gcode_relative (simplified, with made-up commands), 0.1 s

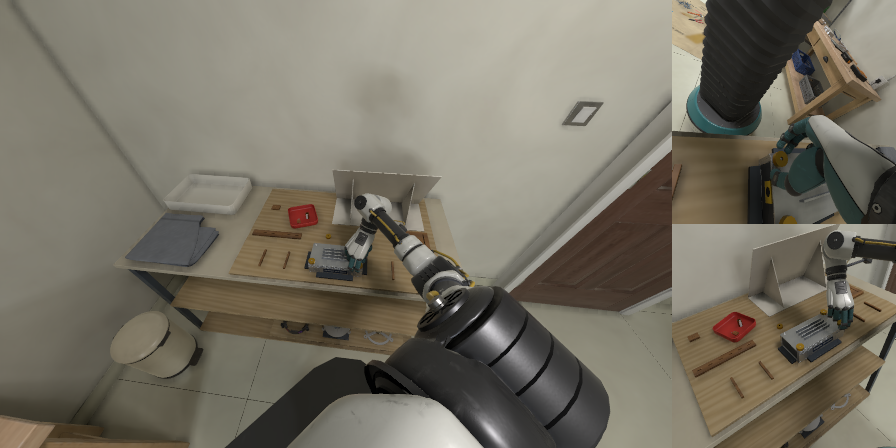R 359 -414 79, 0 0 -100, -23 97 0, 31, tips 15 23 124, 24 70 126, 6 70 125, -10 40 66, -21 39 60. Base. Head -39 45. Camera 53 -57 760, 55 -44 -71, -63 -78 0

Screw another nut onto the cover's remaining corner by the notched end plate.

G91 G1 X0.2 Y0.1 Z-0.7 A0.1 B-0.1 C-0.4 S26.6
M100 (thumb) 0.0 2.9 0.0
M100 (index) 0.0 -5.0 -1.0
M100 (middle) 0.0 -3.4 -0.1
